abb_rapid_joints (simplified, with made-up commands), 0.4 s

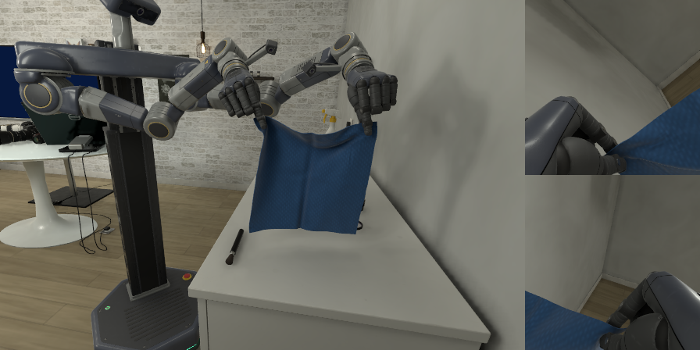R joints -61 80 31 51 -80 -80 74, 616 143 284, 50 17 -85, 68 -68 26, 0, tips 13 40 125, 17 51 125, 7 45 62, -10 43 56, -22 42 51. L joints 28 93 -45 25 87 -67 -53, 762 287 283, 36 -11 -93, -70 63 -34, 0, tips 15 -41 126, 17 -54 126, 7 -45 63, -10 -42 56, -22 -42 51. Torso joints 548. Camera 1041 -164 346, -77 56 -31, 58 81 3
T_ROB_R: MoveAbsJ [-61.2,80.1,31.4,50.7,-80.1,-80.3,74.0], v10, fine, tool0;
T_ROB_R: g_MoveTo 0.0;
T_ROB_R: Set_thumb [13.0,39.8,125.0];
T_ROB_R: Set_index [16.7,50.8,125.5];
T_ROB_R: Set_middle [6.5,45.1,62.4];
T_ROB_R: Set_ring [-10.0,43.2,55.9];
T_ROB_R: Set_little [-21.8,41.8,51.1];
T_ROB_L: MoveAbsJ [27.7,93.5,-44.5,25.3,86.8,-66.9,-53.4], v10, fine, tool0;
T_ROB_L: g_MoveTo 0.0;
T_ROB_L: Set_thumb [14.5,-41.1,125.7];
T_ROB_L: Set_index [16.5,-54.0,126.3];
T_ROB_L: Set_middle [6.6,-45.0,62.8];
T_ROB_L: Set_ring [-10.1,-42.5,56.1];
T_ROB_L: Set_little [-21.9,-42.0,50.8];
Set_torso [547.6];

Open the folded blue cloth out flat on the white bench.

T_ROB_R: MoveAbsJ [-61.1,80.0,31.5,50.7,-80.0,-80.3,74.0], v10, fine, tool0;
T_ROB_R: Set_thumb [17.7,64.4,114.3];
T_ROB_R: Set_index [21.4,28.5,115.1];
T_ROB_R: Set_middle [6.5,45.1,62.3];
T_ROB_R: Set_ring [-10.1,43.5,55.7];
T_ROB_R: Set_little [-21.1,41.0,50.9];
T_ROB_L: MoveAbsJ [27.7,93.5,-44.5,25.5,86.7,-66.9,-53.2], v10, fine, tool0;
T_ROB_L: Set_thumb [17.2,-68.0,114.7];
T_ROB_L: Set_index [21.1,-27.5,114.2];
T_ROB_L: Set_middle [6.6,-44.5,63.1];
T_ROB_L: Set_ring [-10.1,-42.1,56.1];
T_ROB_L: Set_little [-21.3,-41.3,51.1];
